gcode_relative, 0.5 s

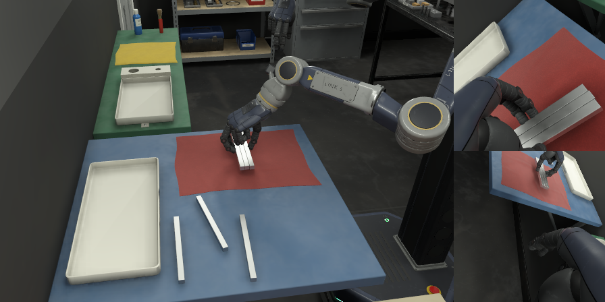R 395 -331 149, 0 0 -100, 51 86 0, 96, tips 15 -12 123, 24 105 124, 6 106 125, -10 40 66, -22 39 60. L 616 122 38, -1 0 -100, -100 2 1, 30, tips 15 -25 124, 24 -70 125, 6 -71 125, -10 -43 56, -22 -41 51. Base. Camera 777 1003 630, -11 -82 -56, -99 14 0

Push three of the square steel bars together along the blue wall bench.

T2 G91 G1 X1.2 Y1.4 Z-22.7 A0.0 B0.0 C0.0 S16.1
T2 M100 (thumb) -2.0 17.7 7.1
T2 M100 (index) 0.2 -10.5 2.7
T2 M100 (middle) 1.0 -9.6 3.6
